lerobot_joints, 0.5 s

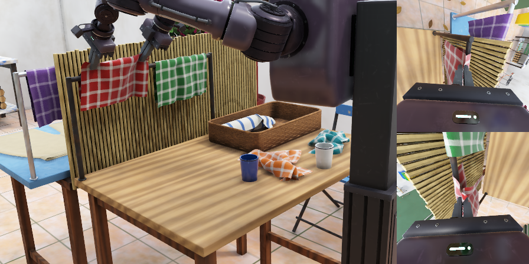R joints 111 13 -101 70 -62 -5 62, 698 6 384, 60 18 -78, -80 11 -59, 2. L joints 114 33 -108 72 -61 1 34, 724 196 384, 58 -8 -81, 80 -11 59, 2. Torso joints 794. Camera -448 1068 583, 62 -72 -29, -77 -64 -5
{"right_j1.pos": 110.7, "right_j2.pos": 13.0, "right_j3.pos": -100.7, "right_j4.pos": 70.0, "right_j5.pos": -61.8, "right_j6.pos": -4.7, "right_j7.pos": 62.1, "right_grip.pos": 2, "left_j1.pos": 114.3, "left_j2.pos": 32.7, "left_j3.pos": -107.6, "left_j4.pos": 72.1, "left_j5.pos": -61.5, "left_j6.pos": 1.1, "left_j7.pos": 33.8, "left_grip.pos": 2, "t1.pos": 793.6}

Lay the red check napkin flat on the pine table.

{"right_j1.pos": 111.0, "right_j2.pos": 19.2, "right_j3.pos": -102.1, "right_j4.pos": 90.5, "right_j5.pos": -60.1, "right_j6.pos": -18.6, "right_j7.pos": 72.2, "right_grip.pos": 0, "left_j1.pos": 113.5, "left_j2.pos": 46.6, "left_j3.pos": -106.9, "left_j4.pos": 95.1, "left_j5.pos": -56.2, "left_j6.pos": -12.4, "left_j7.pos": 39.4, "left_grip.pos": 0, "t1.pos": 794.2}
